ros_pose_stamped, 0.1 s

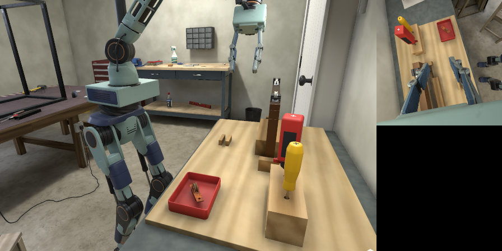R 605 -39 328, 9 -49 -87, -98 -19 0, 55. Camera 835 -728 398, -50 79 -35, 85 53 -3
pose: {position: {x: 0.6053, y: -0.0390, z: 0.3282}, orientation: {x: 0.745, y: -0.616, z: 0.198, w: 0.163}}
gripper: {position: 0.0547}

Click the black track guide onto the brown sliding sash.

finished: true
